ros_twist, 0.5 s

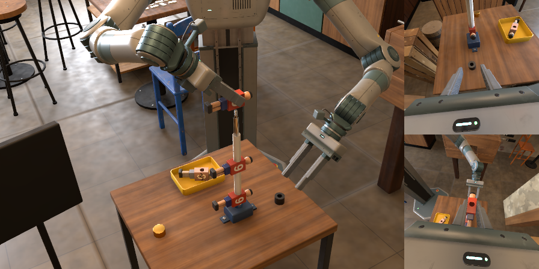R 677 -17 403, -31 62 -72, 89 45 0, 24. L 615 152 69, 32 -64 -69, -89 -45 0, 54. Base. Camera 1607 -67 978, -81 -3 -59, 1 100 -6

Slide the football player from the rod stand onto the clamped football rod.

right_twist: {linear: {x: -0.001, y: 0.001, z: -0.072}, angular: {x: -0.01, y: -0.01, z: 0.01}}
right_gripper: {position: 0.000}
left_twist: {linear: {x: 0.030, y: -0.060, z: -0.065}, angular: {x: 0.00, y: 0.00, z: 0.00}}
left_gripper: {position: 0.054}
cmd_vel: {linear: {x: 0.000, y: 0.000}, angular: {z: 0.000}}
